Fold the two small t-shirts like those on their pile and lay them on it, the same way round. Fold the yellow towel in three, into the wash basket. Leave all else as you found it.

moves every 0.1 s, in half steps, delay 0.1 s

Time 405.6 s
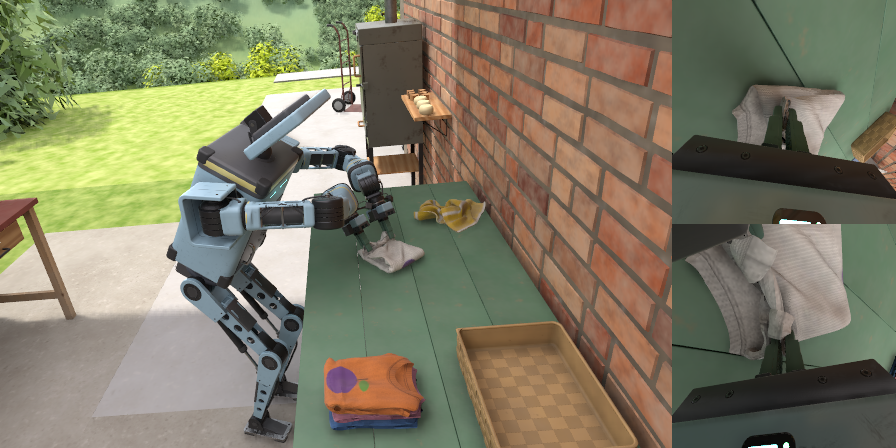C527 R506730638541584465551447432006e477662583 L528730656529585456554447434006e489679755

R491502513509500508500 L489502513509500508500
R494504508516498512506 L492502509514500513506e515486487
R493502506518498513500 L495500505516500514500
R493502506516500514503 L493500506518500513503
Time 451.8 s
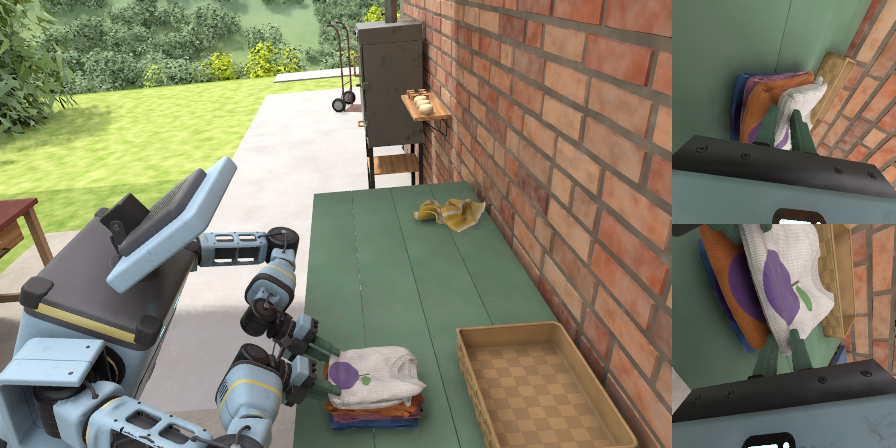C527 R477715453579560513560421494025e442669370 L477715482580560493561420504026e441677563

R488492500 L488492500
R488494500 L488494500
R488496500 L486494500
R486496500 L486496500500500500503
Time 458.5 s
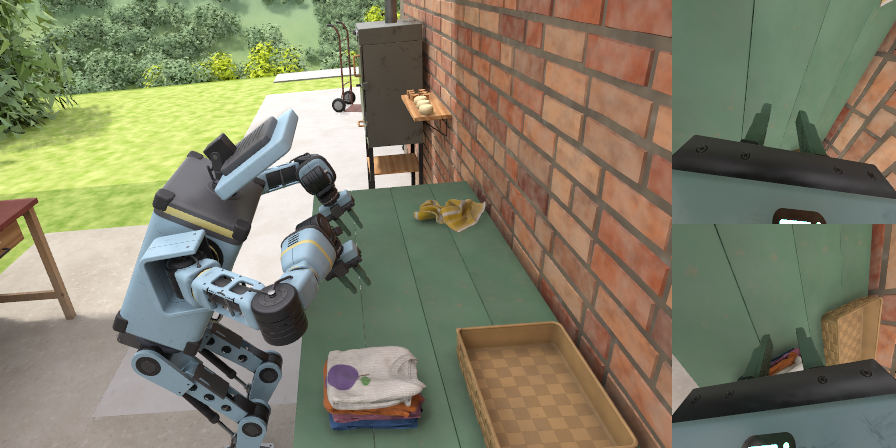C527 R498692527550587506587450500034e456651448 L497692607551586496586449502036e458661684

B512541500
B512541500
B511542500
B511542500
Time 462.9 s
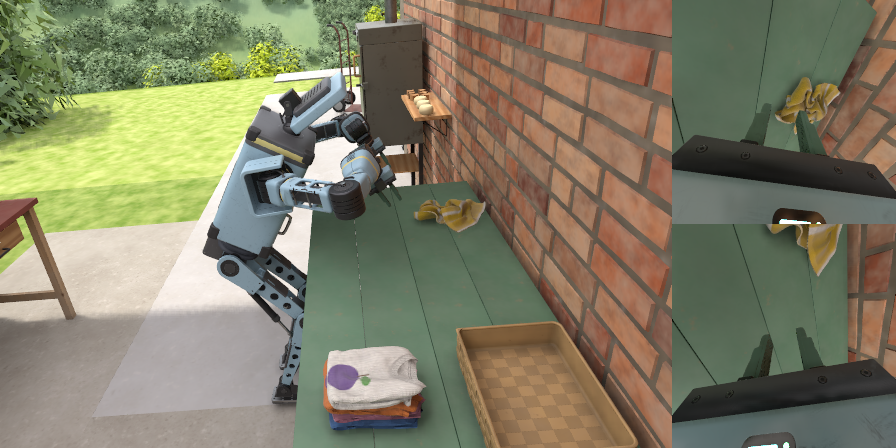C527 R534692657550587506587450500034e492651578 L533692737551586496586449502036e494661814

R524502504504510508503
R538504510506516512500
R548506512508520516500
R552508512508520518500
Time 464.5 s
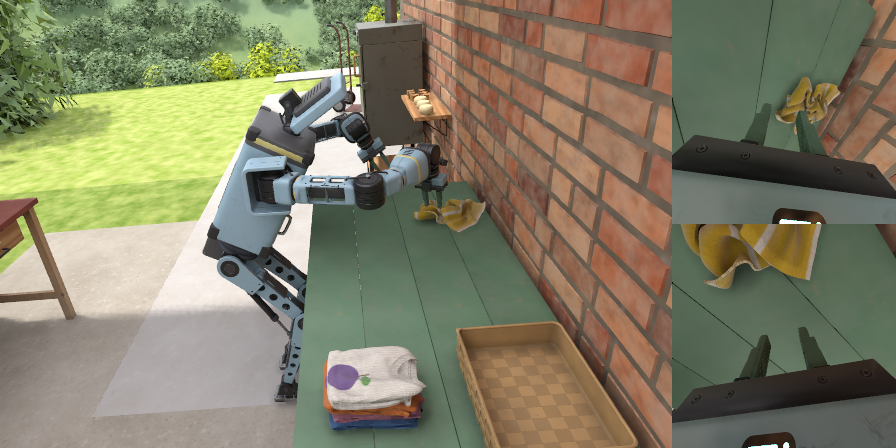C527 R571704668510599511583498444040e510658609 L533692737551586496586449502036e494661814

R548538522506528496500
R548542522504528494500
R546546524504528494500
R546550528504530492500
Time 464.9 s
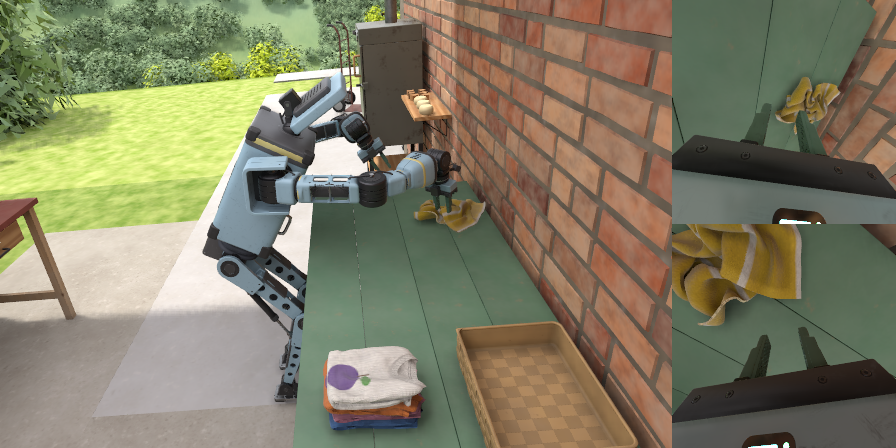C527 R582712673513598513570500428040e513662620 L533692737551586496586449502036e494661814

R546550526504528492500
R536542522504522494500
R526530516502516496500
R514516508
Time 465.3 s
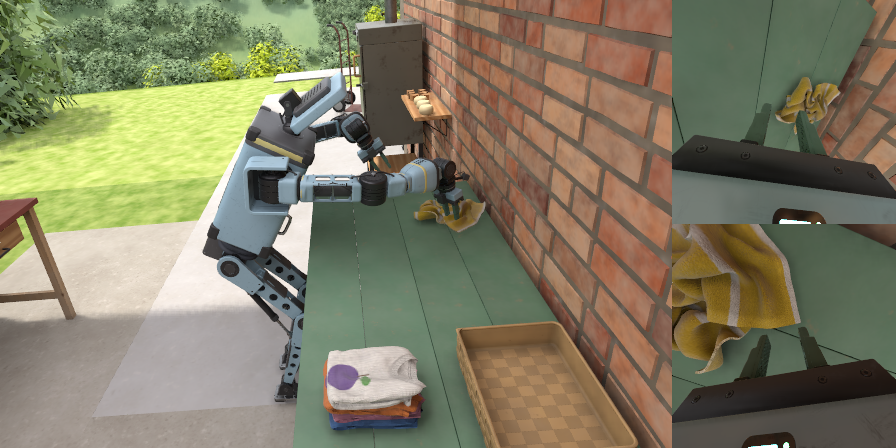C527 R591723679519597513554500416040e514666633 L533692737551586496586449502036e494661814

R504506504500502498500
R500500500
hold
hold
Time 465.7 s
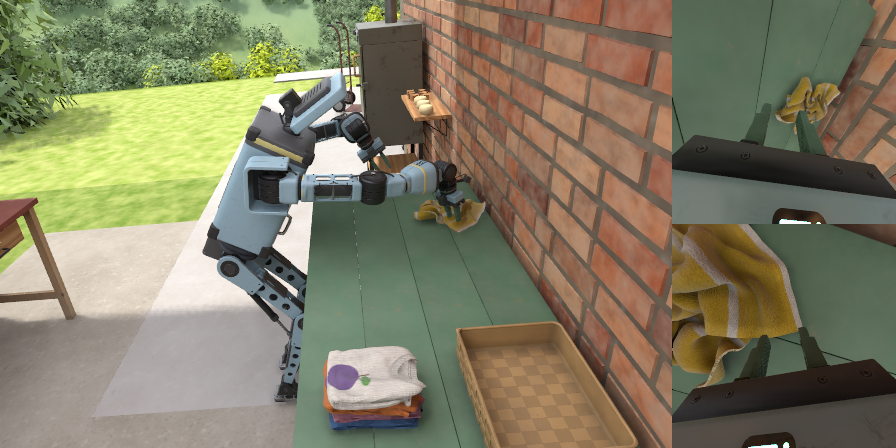C527 R593725680521597512551500414040e513667636 L533692737551586496586449502036e494661814

R504502502
R508508504502498498500
R512514506502496498500
R514518504502496498500
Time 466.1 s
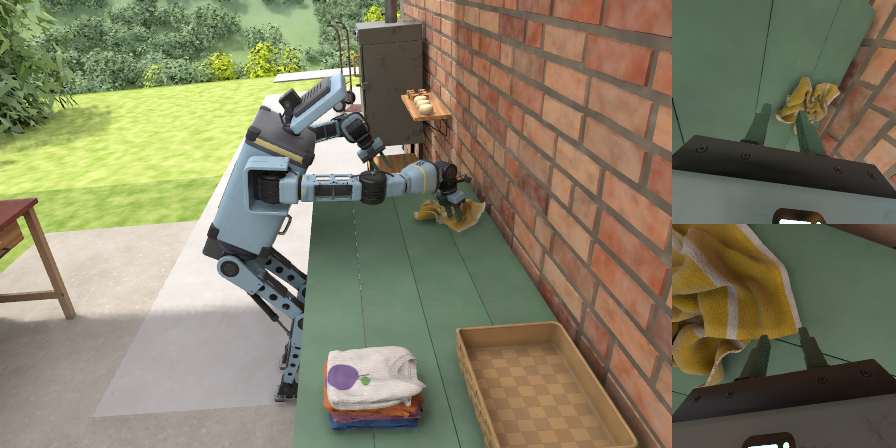C527 R593726680521597513551500414040e513667638 L533692737551586496586449502036e494661814

R512518508502494496500
R508522506502494496500
R506522504
R506522502
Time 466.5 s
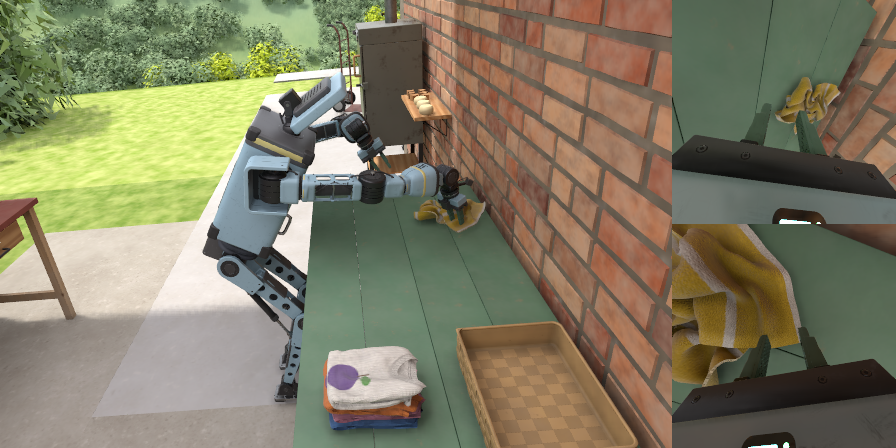C527 R596730681523596515555500416040e513669643 L533692737551586496586449502036e494661814

R504518504
R502514502
hold
R500502500
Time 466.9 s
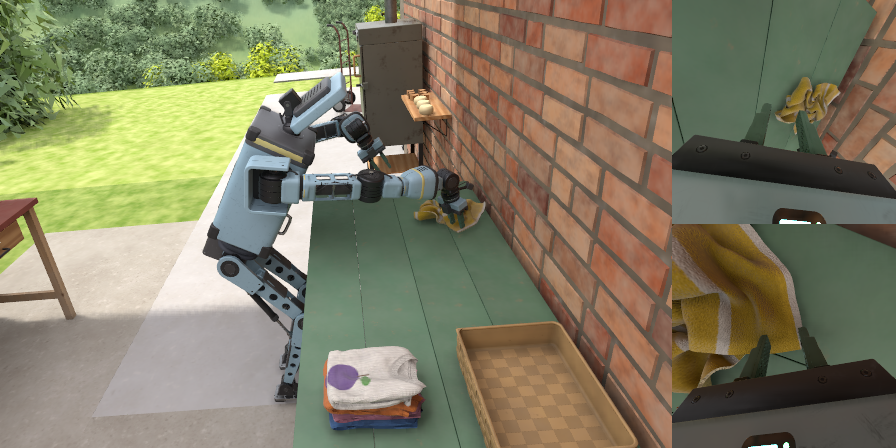C527 R597734682523596515555500416040e512670649 L533692737551586496586449502036e494661814

hold
hold
R500502500
R500506500
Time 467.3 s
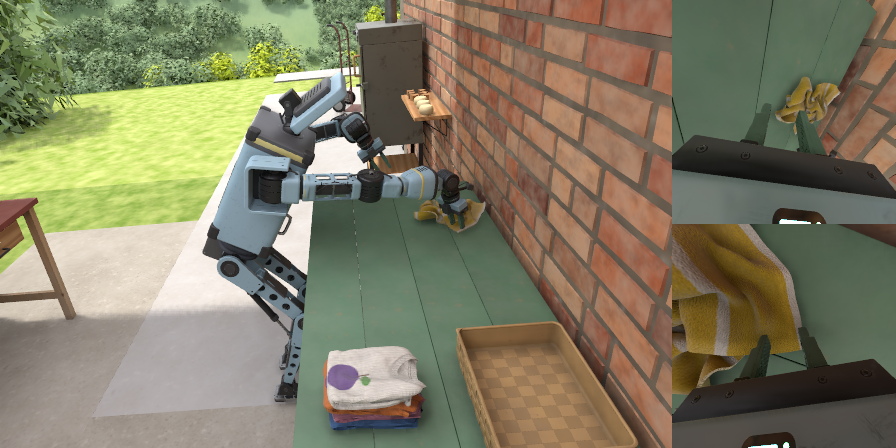C527 R597734682523596515555500416040e511671650 L533692737551586496586449502036e494661814

R500508500
R500508500
R500508500
R498508500500500500497
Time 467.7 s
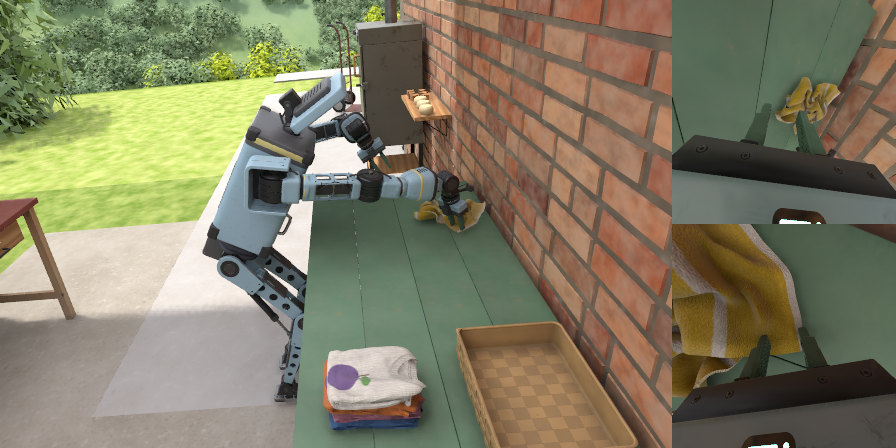C527 R597736682523596515555500416040e511671651 L533692737551586496586449502036e494661814

R498510500500500500509
R498510498
hold
R498510498
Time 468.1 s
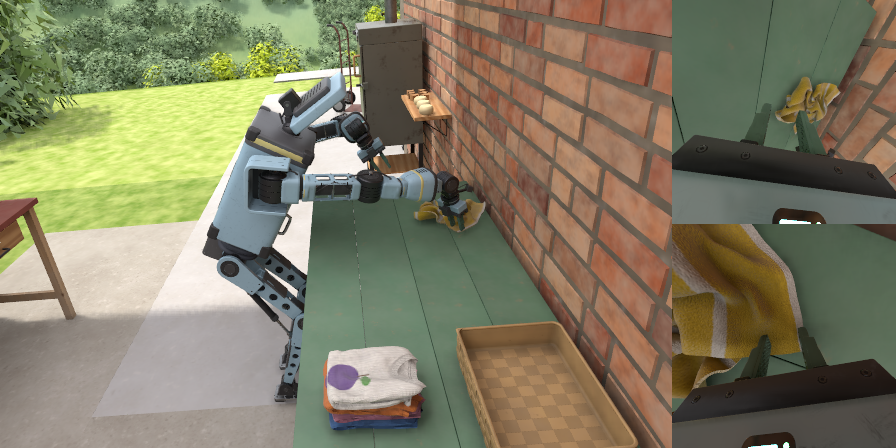C527 R597736682524596516555500416039e511672650 L532692737551586496586449502036e494661814

R498510498498500502495
hold
hold
R500508498
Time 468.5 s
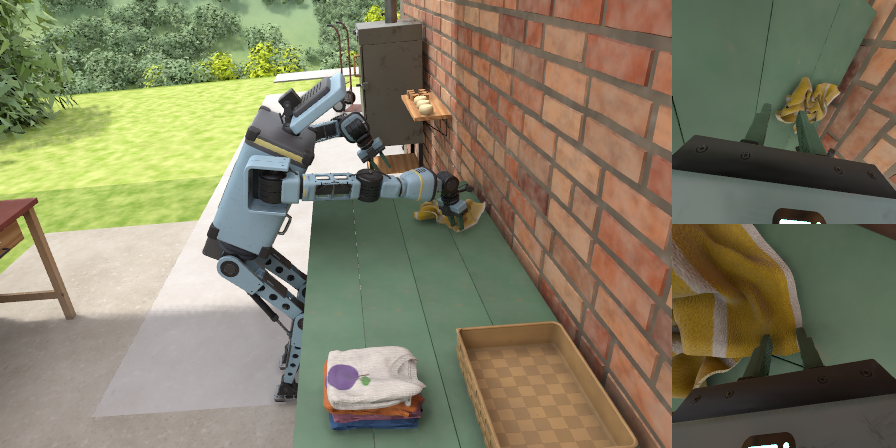C527 R597736682523596516555500416034e511671652 L532692737551586496586449502036e494661814

R498508498500500500495
hold
hold
R500510498
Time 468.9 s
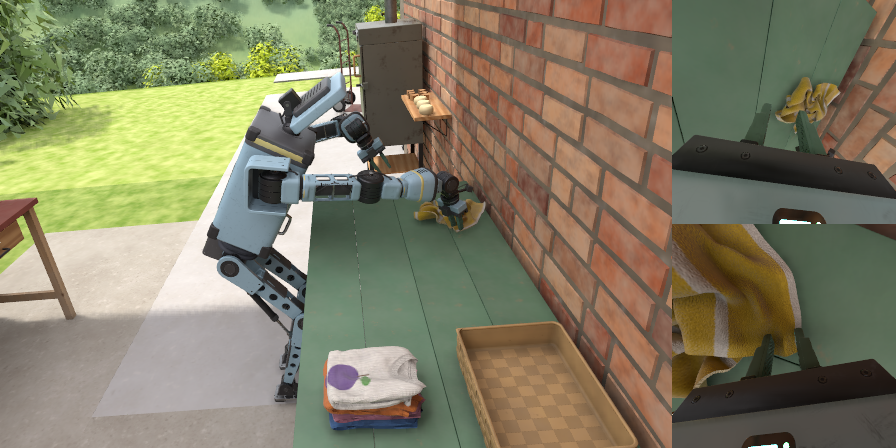C527 R597736682524596516555500416029e511672650 L532692737551586496586449502036e494661814

R500510498498500502496
hold
R500508498
hold
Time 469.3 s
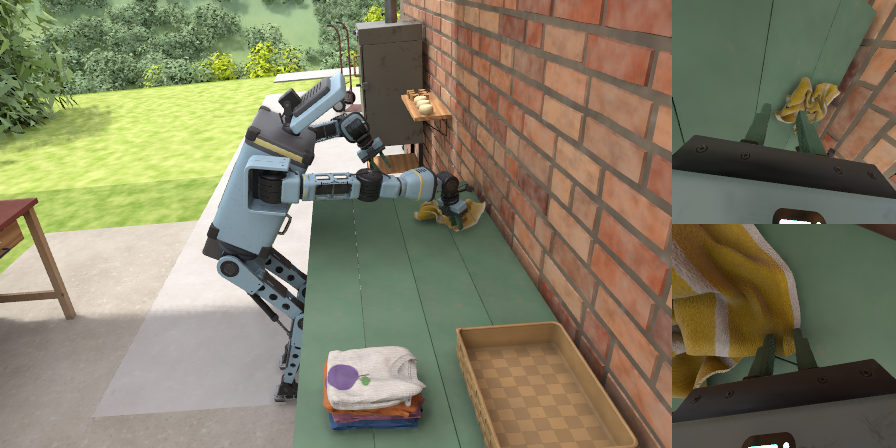C527 R597736682523596516555500417026e511671653 L532692737551586496586449502036e494661814

R500508498500500500495
hold
R498510496
hold
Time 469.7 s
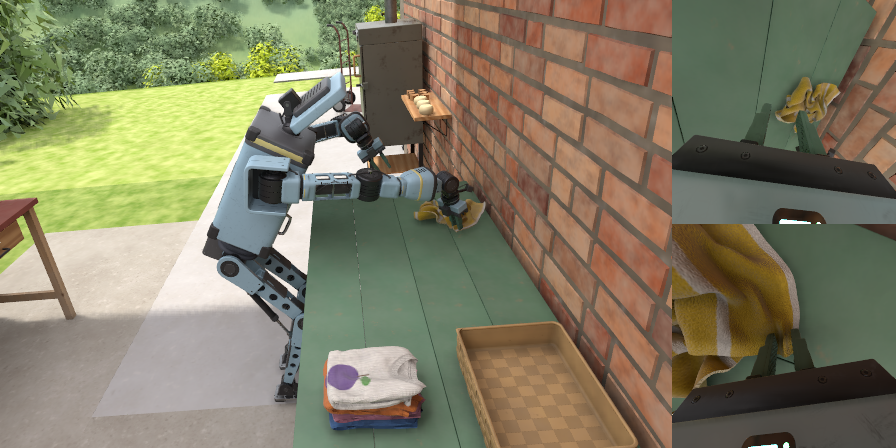C527 R597736682523596516555500417021e511671653 L532692737551586496586449502036e494661814

R498510498498500500495
hold
hold
R500508498
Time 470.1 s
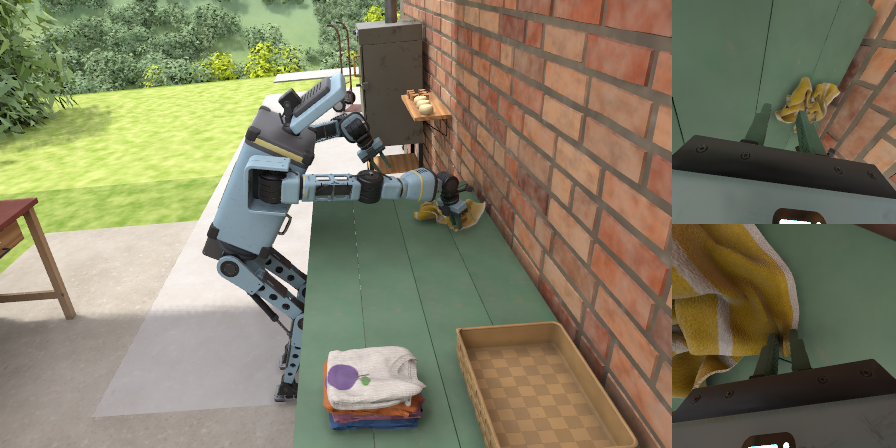C527 R597736682524596515555500417016e511672650 L532692737551586496586449502036e494661814

R500508498500500502496
R500510498
hold
hold
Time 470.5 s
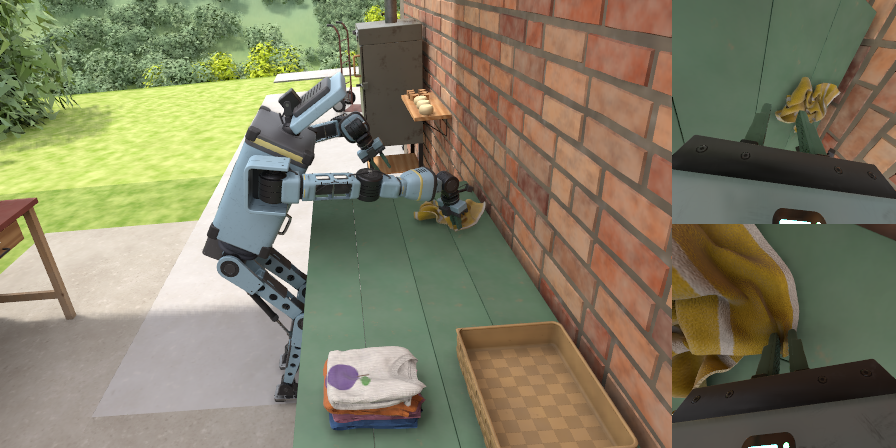C527 R597736682523596516555500417012e511671653 L532692737551586496586449502036e494661814

R500508498500502502496
hold
R500510498498500500500
hold
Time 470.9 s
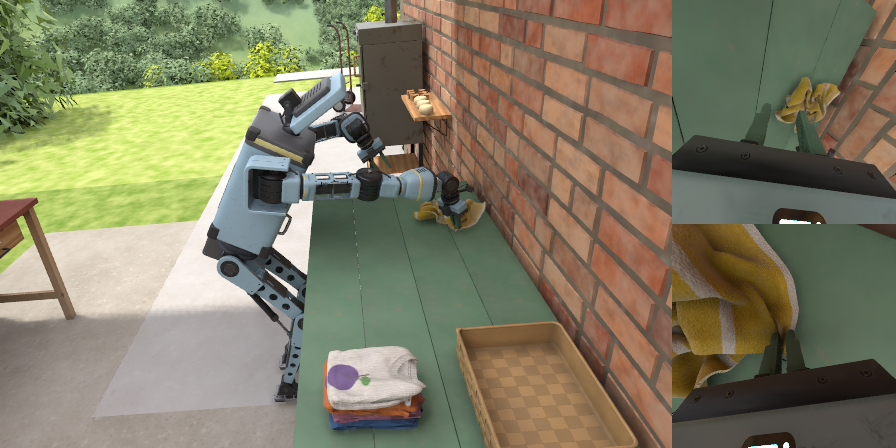C527 R597736682523596516555501416008e510671654 L532692737551586496586449502036e494661814

R498508498500500500497
hold
R500510496
hold
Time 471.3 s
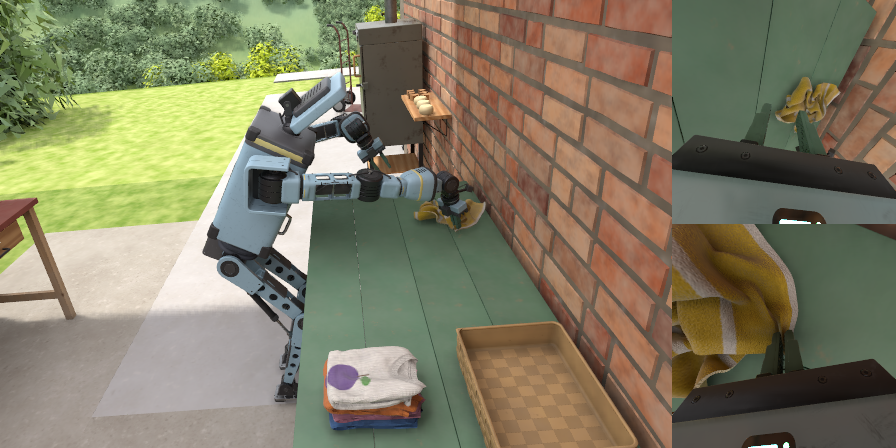C527 R597736682523596516555501416005e511671652 L532692737551586496586449502036e494661814

hold
R500510496498500502490
hold
hold
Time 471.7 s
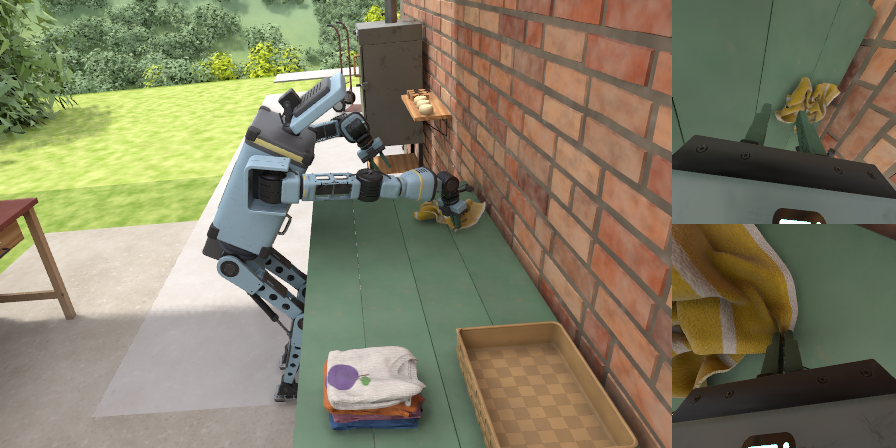C527 R597736682523596516555500417004e511671652 L532692737551586496586449502036e494661814

hold
R500508498
hold
R498510496
hold
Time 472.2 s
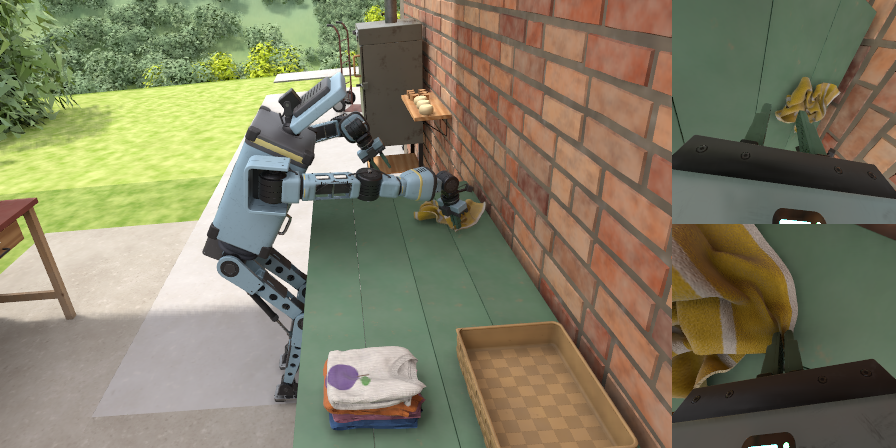C527 R597736682523596516555500416004e510671654 L532692737551586496586449502036e494661814

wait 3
R498490498498498502500e506498478 L502500502496502502503
R496468498498494504500e508488460 L502500506490502504508
R492442498496492504500e512474454 L502500510484504506500
R486426498496488506500 L500502512480506508506
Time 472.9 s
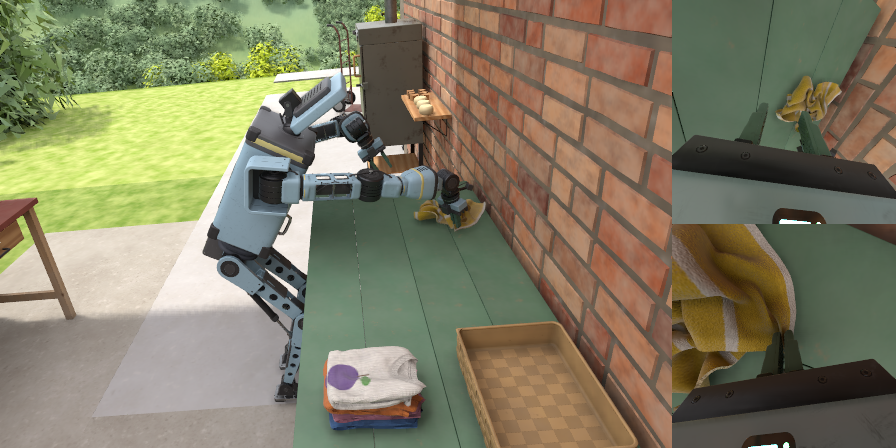C527 R596733682522596515557500418004e512670650 L533692737549587492587451503044e492662816

R482422498496486506500 L502502512478506510500
R480424498496486506500 L502502508478506510504
R480426494492484502500 L504500504478506508500
R476426494490482498500 L504500502478506508504
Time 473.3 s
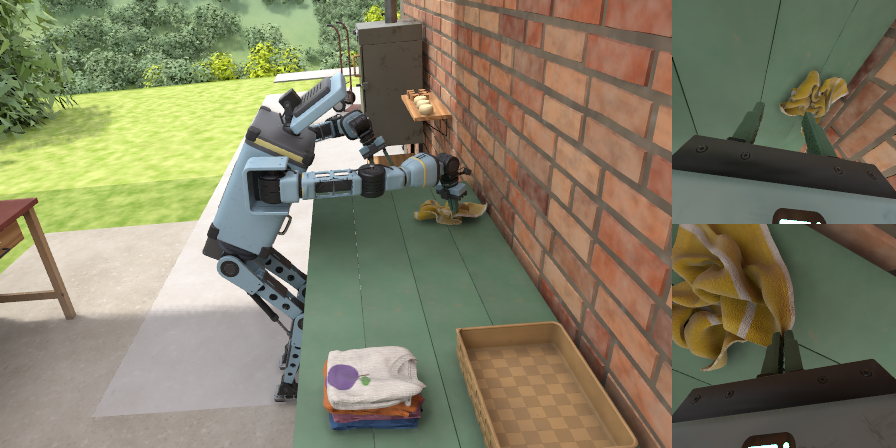C527 R593717681517598513564499423004e514662642 L533692740543587477590458506054e485664823

R474426494488480496500 L504502500478506510500
R472426492488478494500 L504504500478504508504
R470428490488478494500 L504504500478504508500
R468428490488478494500 L504504500478504508504
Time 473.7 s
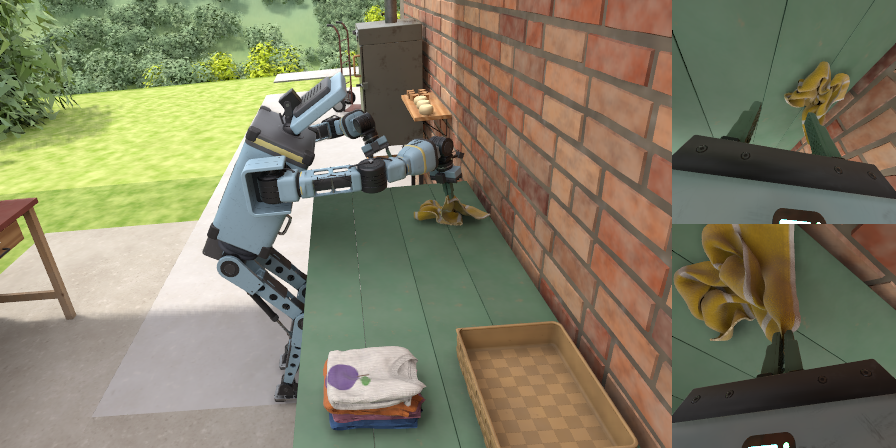C527 R587701680519598508574491433004e514654632 L534693740536585461593465509062e479667827

R466430490490478494500 L504504500478504508500
R466430490490478494500 L504502500476506508504
R466430490488478496500 L504502500476506510500
R464430492488478494500 L506502500478504510503
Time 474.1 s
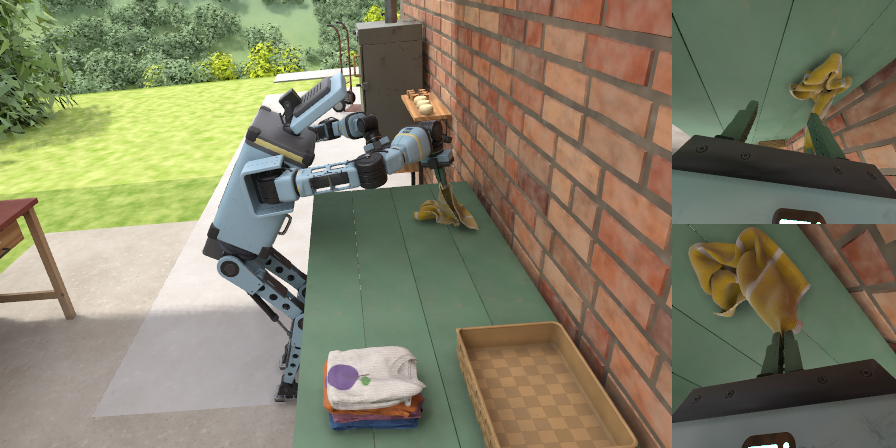C527 R580685677523597503583482447004e512646623 L535693740529579446595472512070e474669830

R464432494490480492500 L506502500480502508500
R464432492490482490500 L504502498480502506503
R462432492490482488500 L504500498480500506500
R460432492492482486500 L504500498482500506503
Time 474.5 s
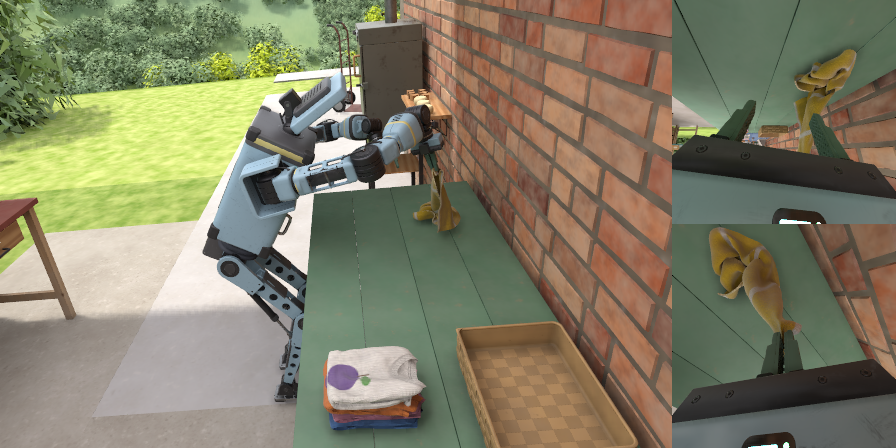C527 R572670676529596499588473462004e510638618 L536694740523571433597481513076e472672831

R460434492494482486500 L504500496482500506500
R460434494492484486500 L506500494482500506503
R458434494492484486500 L506500494482500506500
R456434494492482486500 L504502494482500506503e494506502
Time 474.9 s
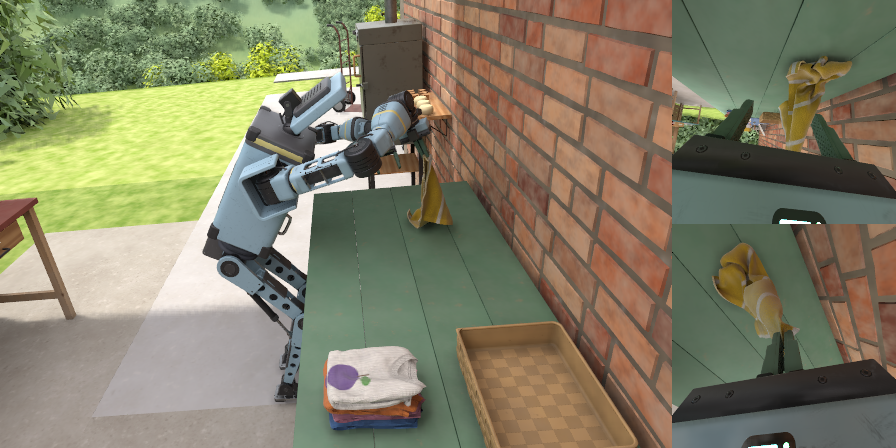C527 R564656674540592498589461475004e506630612 L537693739520562424598487516082e470674832

R456436492492482486500 L506500494482498506500
R454436494492484486500 L506500492482500506504
R454436494492484486500 L506500492480500506500
R454438494492484488500 L506500492482500506500
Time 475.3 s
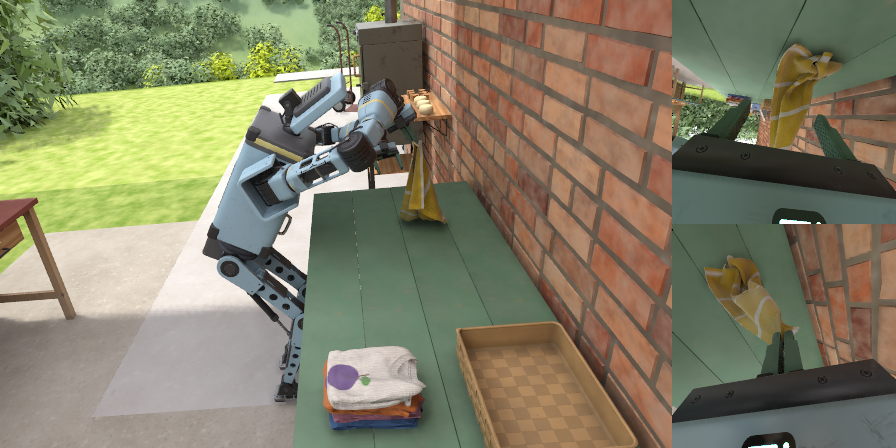C527 R554641672550587499586451489004e502623607 L538693738518552416598494517089e469676831

R462450496494486490500 L504500492486500504500
R474464496494490492500 L502500494490500504500
R486482498
R496494500500498498500 L502500500498500500500
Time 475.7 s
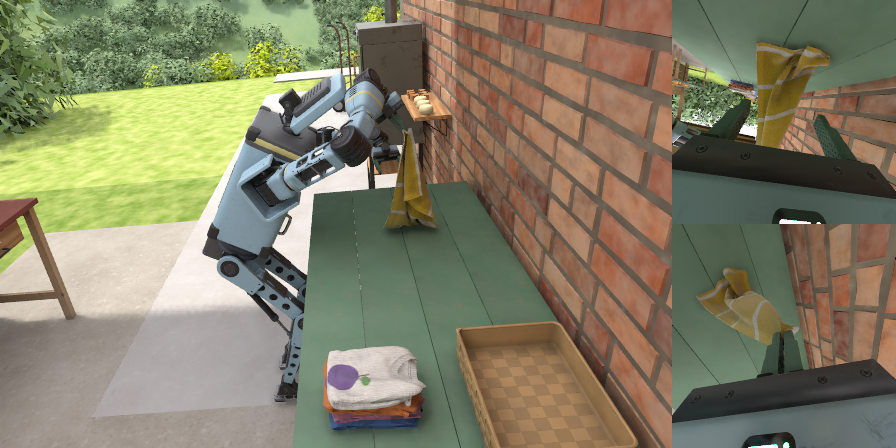C527 R546631671556583500583444500004e498618604 L539693736516543411598500518089e469680831

hold
L500500500
R500500500
hold
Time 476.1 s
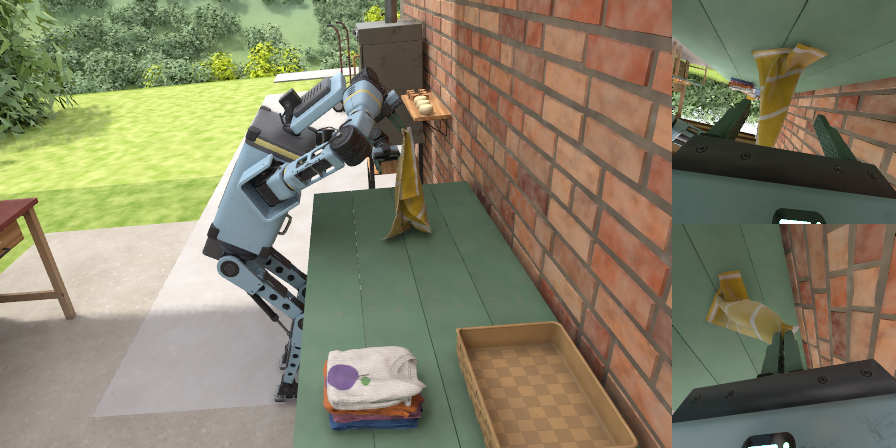C527 R545630671557582500582443500004e497618604 L540693736516542411598500518089e469680830

L498500500
hold
L498500502
hold
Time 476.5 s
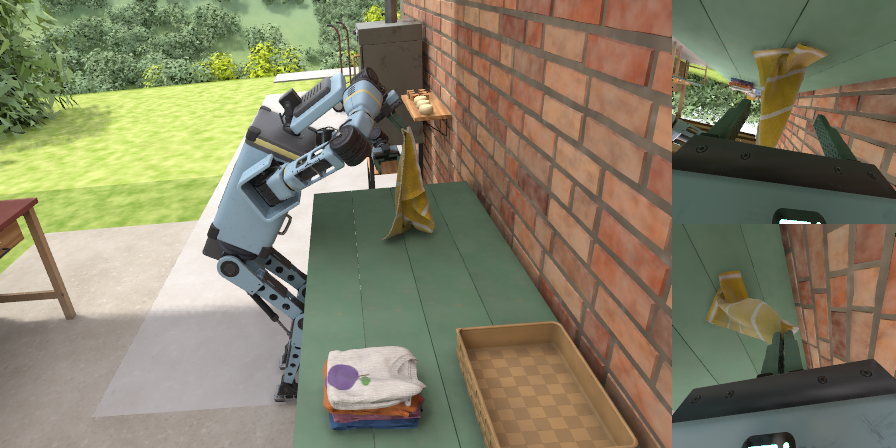C527 R545630671557582500582443500004e497618604 L539693736516542411598500518089e469680831

hold
hold
hold
hold
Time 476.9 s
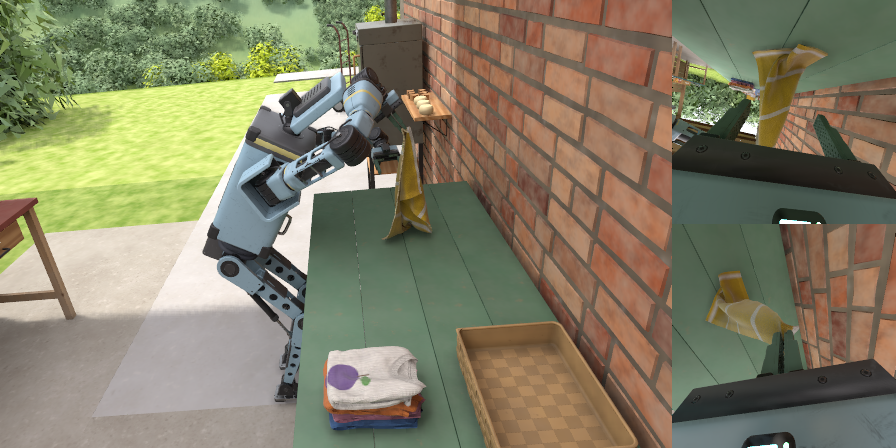C527 R545630671557582500582443500004e497618604 L539693736516542411598500518089e468680831

hold
hold
hold
hold
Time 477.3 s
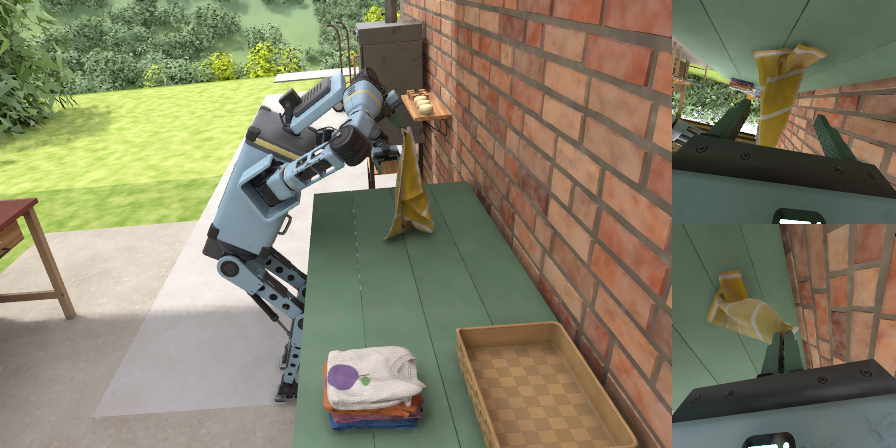C527 R545630671557582500582443500004e497618604 L539693736516542411598500518089e469680831

hold
hold
hold
hold
